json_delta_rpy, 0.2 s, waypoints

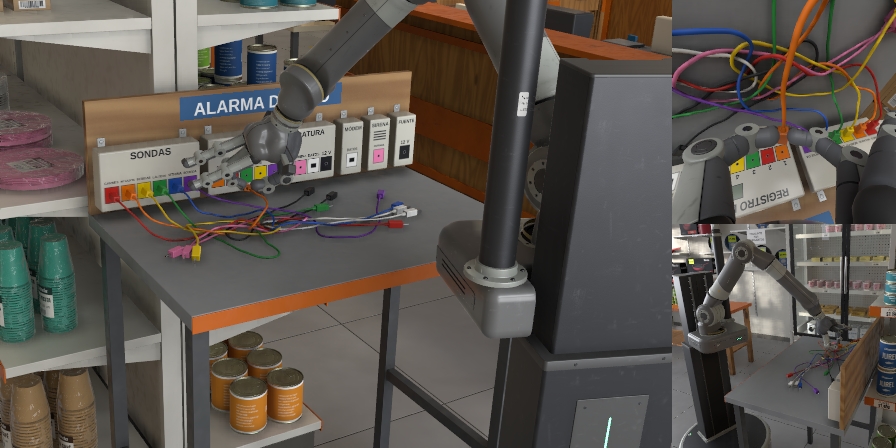R 566 443 80, 36 36 -86, -27 92 28, 8, tips 0 -18 157, 30 125 157, 0 14 159, -30 126 155. Camera -1175 637 687, 91 -20 -36, -20 -98 4

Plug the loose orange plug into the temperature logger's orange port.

{"arm": {"position": {"x": 14.3, "y": 4.8, "z": -15.1}, "rotation": {"roll": 1.1, "pitch": 0.4, "yaw": 5.5}, "grip": 0.00, "thumb": {"thumb_x": 0.0, "thumb_y": 20.5, "thumb_z": -13.3}, "index": {"index_x": 0.0, "index_y": 0.9, "index_z": -0.8}, "middle": {"middle_x": 0.0, "middle_y": -33.2, "middle_z": -24.5}, "ring": {"ring_x": 0.0, "ring_y": -0.3, "ring_z": 0.2}}}
